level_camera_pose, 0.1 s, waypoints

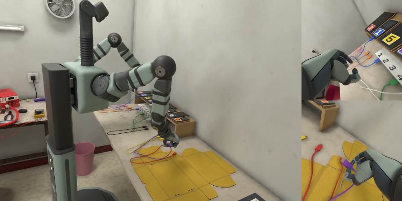R 147 575 906, -6 98 21, 98 1 21, 5, tips 15 26 91, 15 50 92, 6 37 53, -8 36 47. L -92 455 1435, 10 99 8, 60 0 -80, 11, tips 14 -23 90, 15 -56 92, 5 -36 62, -8 -34 55. Base. Camera 647, 3 33 94, 100 -8 0
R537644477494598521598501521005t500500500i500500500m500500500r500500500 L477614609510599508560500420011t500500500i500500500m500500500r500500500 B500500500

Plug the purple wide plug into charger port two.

R535644485495598522598501518000t502516492i504484489r500499501 L477614609510599507559500420011m500500499 B494478490
